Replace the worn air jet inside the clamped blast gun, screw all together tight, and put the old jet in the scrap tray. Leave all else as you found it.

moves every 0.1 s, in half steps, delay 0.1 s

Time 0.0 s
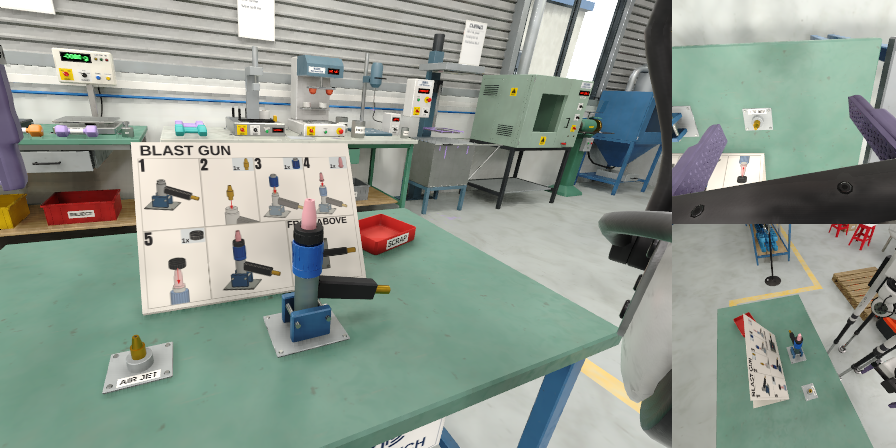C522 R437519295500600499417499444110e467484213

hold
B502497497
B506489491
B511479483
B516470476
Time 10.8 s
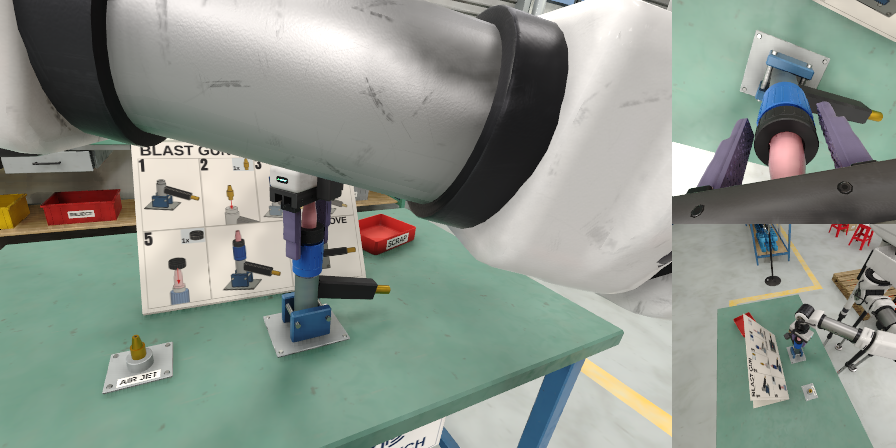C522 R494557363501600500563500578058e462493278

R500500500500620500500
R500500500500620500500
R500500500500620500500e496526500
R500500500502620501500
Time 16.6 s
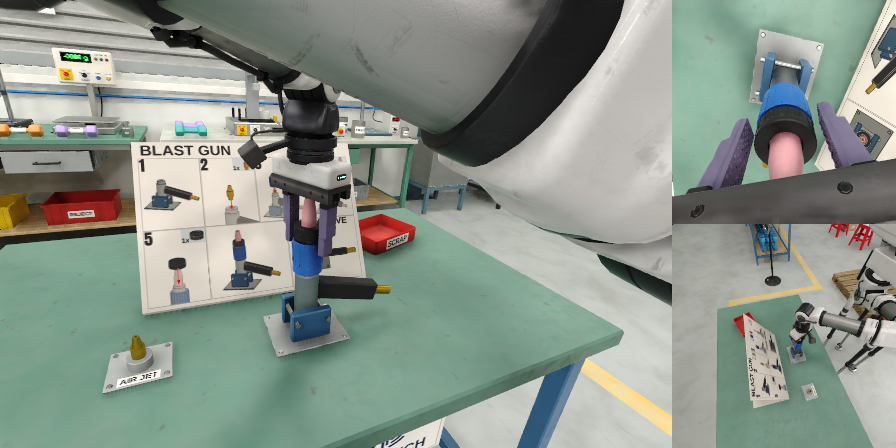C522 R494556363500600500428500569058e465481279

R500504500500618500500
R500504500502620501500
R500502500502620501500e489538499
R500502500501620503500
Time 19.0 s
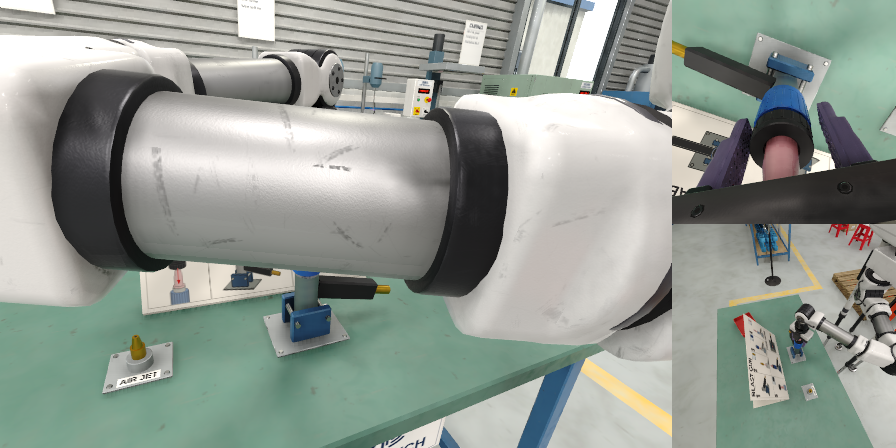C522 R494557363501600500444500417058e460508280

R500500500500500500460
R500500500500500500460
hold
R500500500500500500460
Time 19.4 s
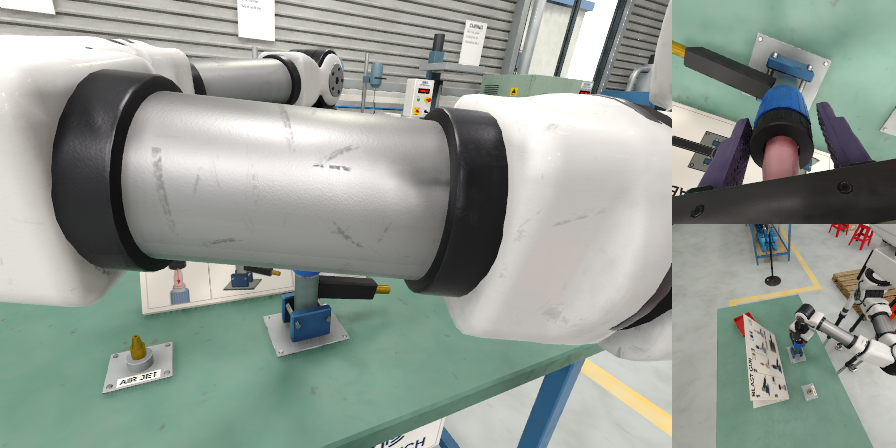C522 R494557363501600500444500417050e460508280

R498500499499500502490
R498500499499474502490
R498498499500430500490
R498498499498394499500
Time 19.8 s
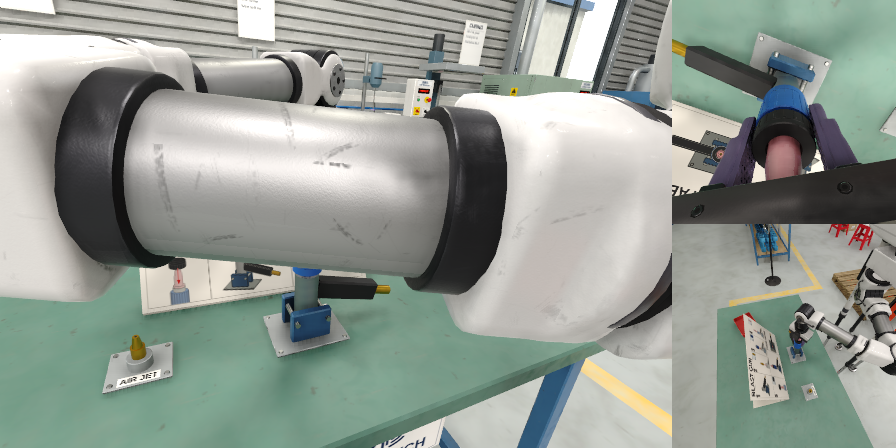C522 R494557363500600500449500414045e460508280

R497496496498380499500
R497496496498378499500e502484496
R497494496498378499500
R497494496498378499500
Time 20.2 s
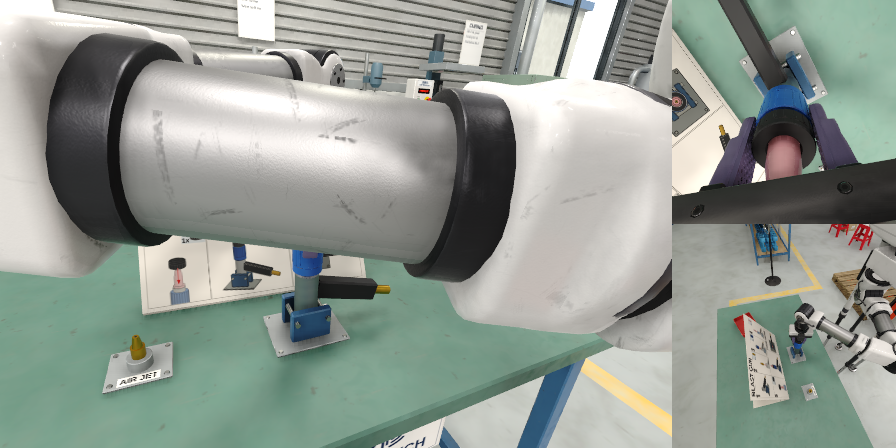C522 R494557363500600500522500402045e460505279

R497492496498378499500
R498492495498378499500
R498492495496376498500
R498492495496376498500e503476499
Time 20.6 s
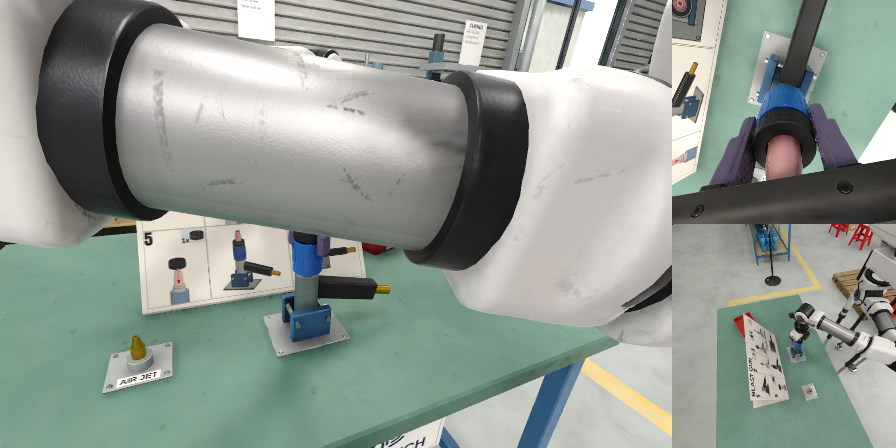C522 R494557364500600501587500450045e461501279

R499492493496378498500e503478499
R499492493496378498500
R501492494497378496500
R501492494497378496500
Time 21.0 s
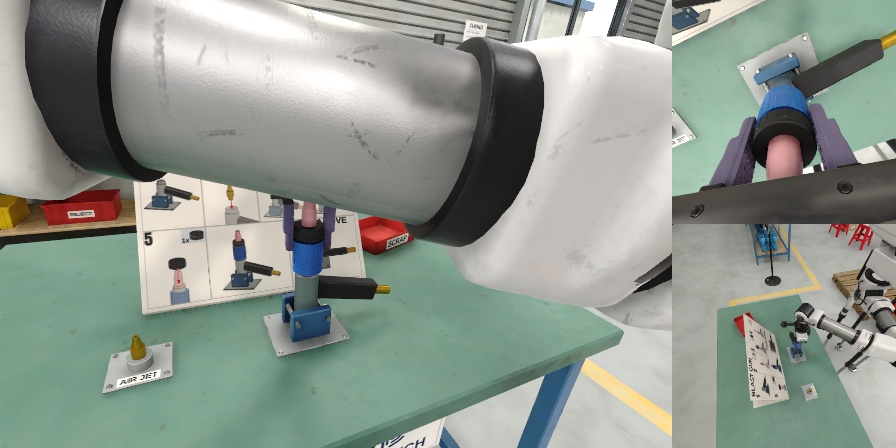C522 R494556364499600501595500531045e461496279

R501492494499378497500
R501492494499378497500
R502492496499378497500
R502492496499378497500
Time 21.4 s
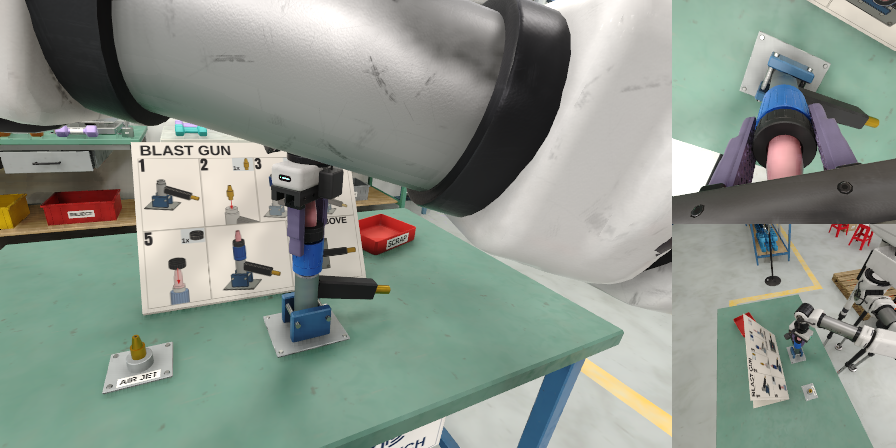C522 R494556363499600500541500591045e463490279

R502492496499376497500
R502492496501376498500e511468496
R502490496501378498500
R501490498501404498500
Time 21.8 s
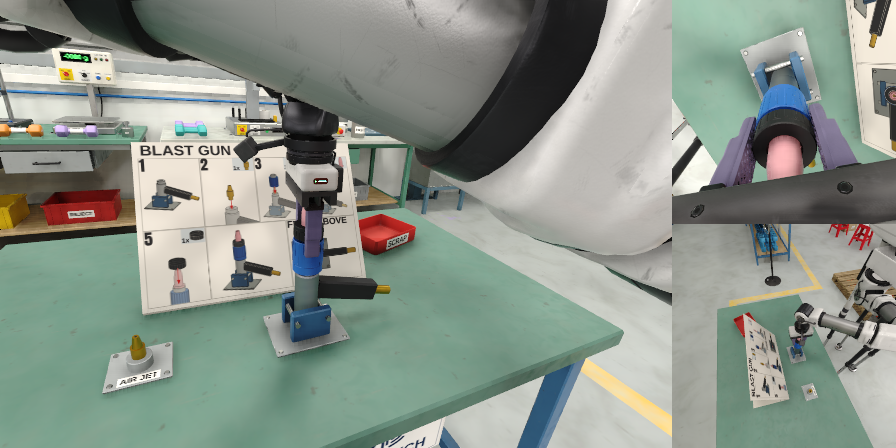C522 R494556363500600500459500591045e465483279

R501492498500448500500
R501492498500482500500
hold
hold
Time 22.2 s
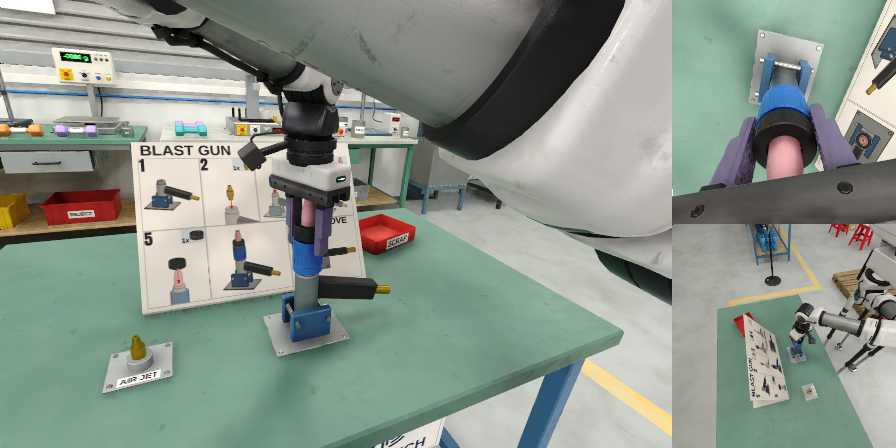C522 R494556363500600500424500565045e466480279

R501492498500500500513
hold
hold
hold
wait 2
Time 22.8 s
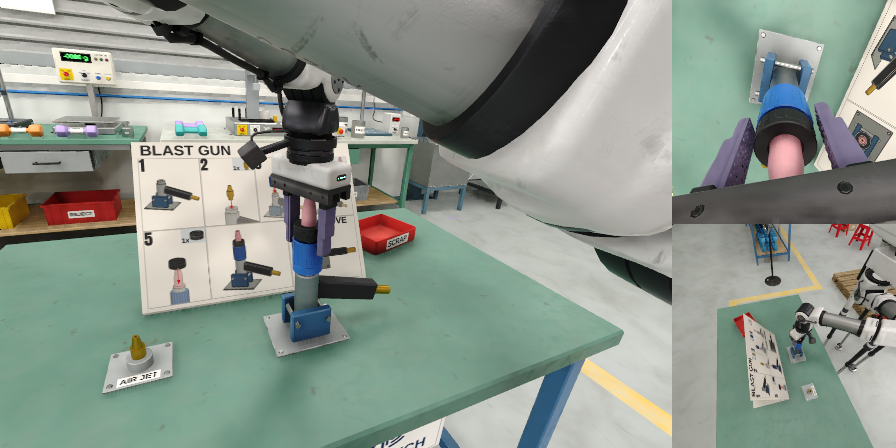C522 R494556363500600500424500565058e466479279

R499500502500508500500
R499502502500546500500
R502502501500588500500
R500502500500612500500
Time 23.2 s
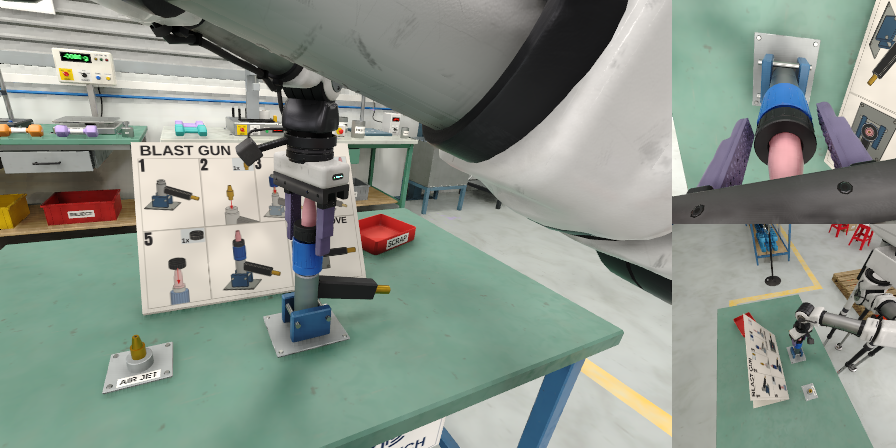C522 R494555363500600500438500579058e466480279

R500502500500616500500e487540498
R500502500502618501500
R502504501502618501500
R500504500501618503500
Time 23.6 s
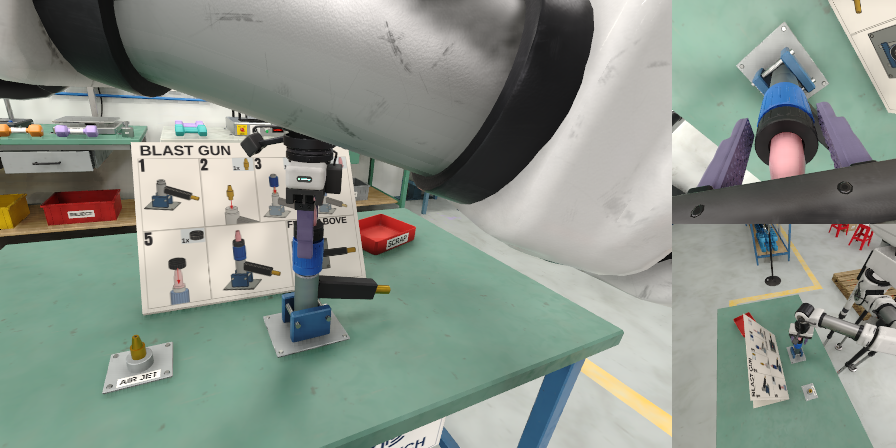C522 R494556363501600500514500599058e463488278

R500502500501618503500
R500500500502618501500
R501500498500618500500e493534501
R500502500500618500500
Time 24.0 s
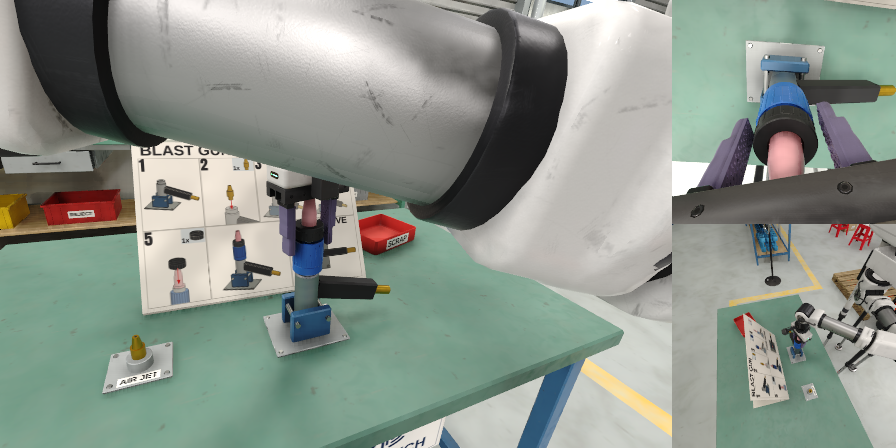C522 R494556363500600500582500557058e462493278

R500502500502618501500
R500500500502618501500
R501498498501618503500
R500500500499618502500
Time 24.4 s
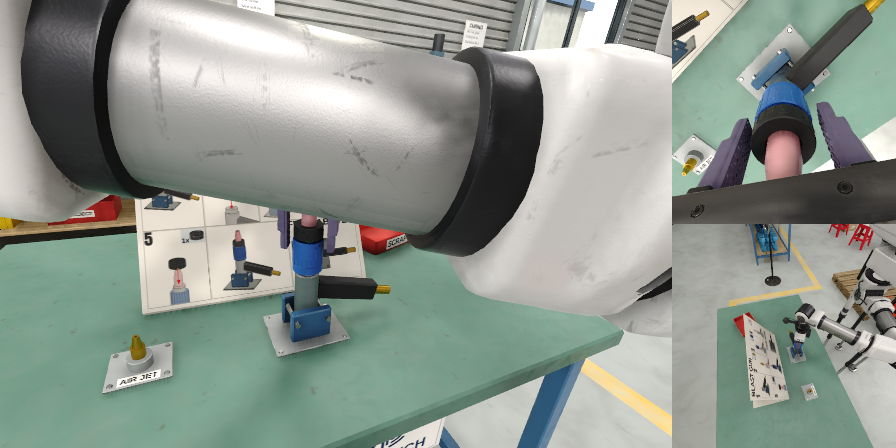C522 R494556363500600500598500479058e461499278

R500500500500618500500
R500500500500618500500e496528503
R500500500502618501500
R500502500502618501500
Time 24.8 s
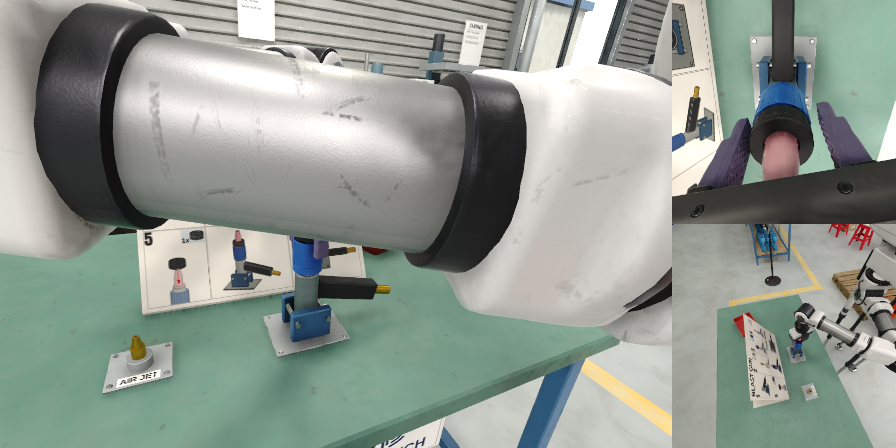C522 R494556363500600500552500415058e461503279

R500500500500618500500
R500500500500618500500
R500500500502610501500
R500500500502572501500
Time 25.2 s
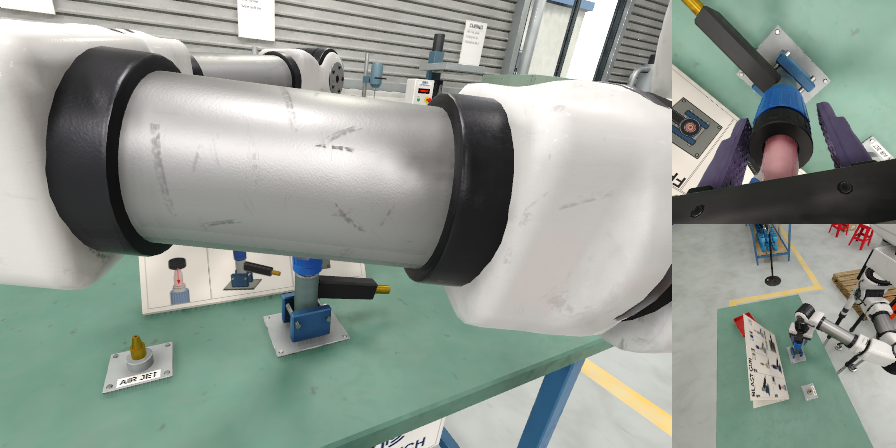C522 R494556363501600500473500404058e460506280

R500500500500532500500
hold
R500500500500500500460
R500500500500498500460
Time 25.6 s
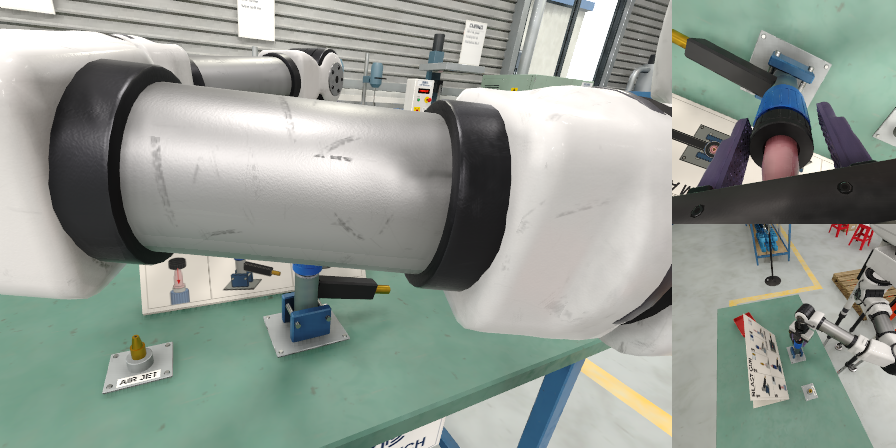C522 R494556363501600500452500412058e460507280

R500500500500498500460
hold
R501500498499500502460
R499500497499500502490
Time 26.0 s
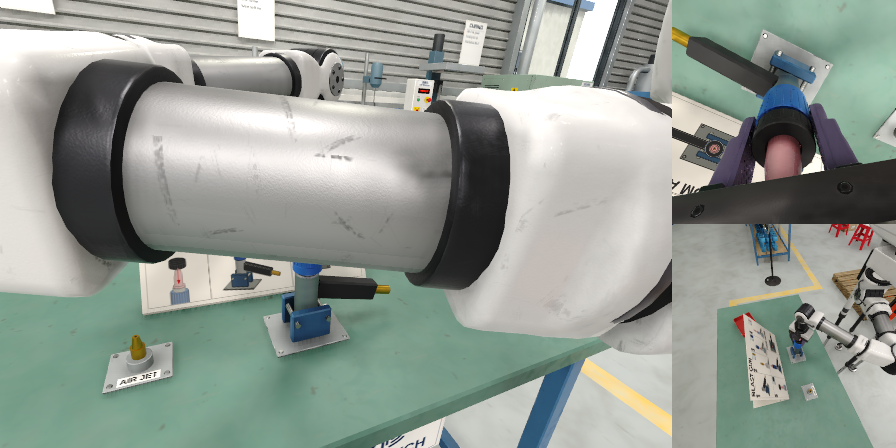C522 R494556363501600500453501412045e460507280

R499500497500492500490
R499498497498454499490
R499498497498412499500
R499496497498388499500e501488498
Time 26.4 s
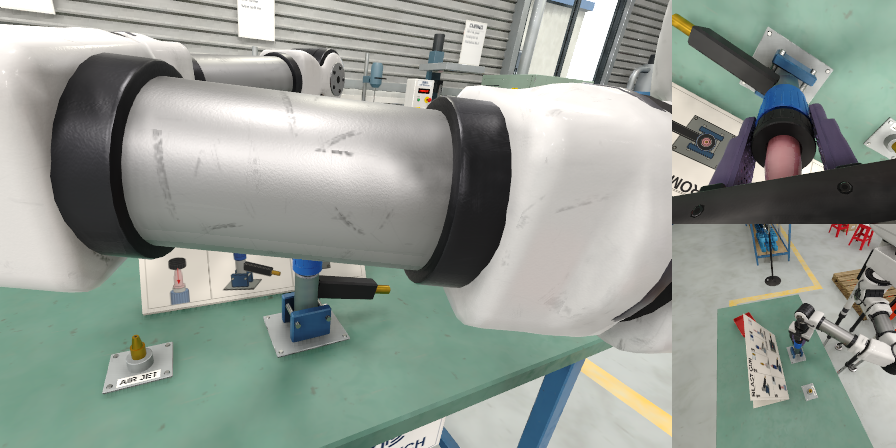C522 R494556363500600500470500405045e460507280

R499496497498382499500
R499494497498380499500
R499494497498380499500
R500492496498380499500
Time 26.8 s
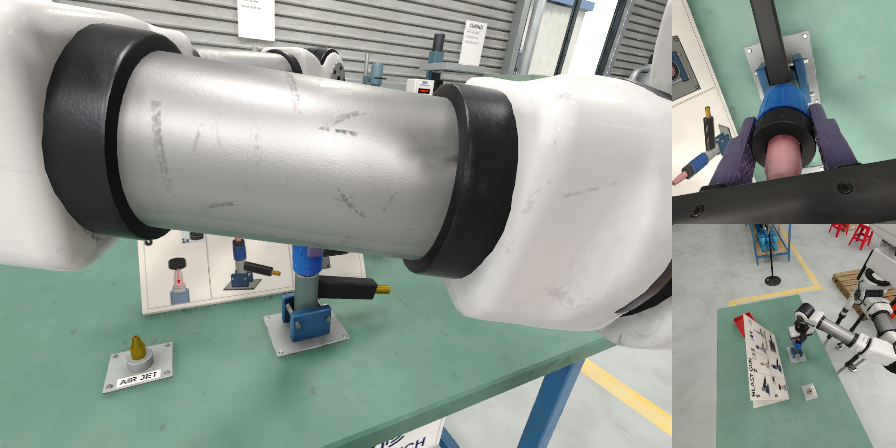C522 R494556363500600500548500412045e460504279

R498492495498380499500
R500492496499380497500
R500492496499380497500
R500492496499380497500
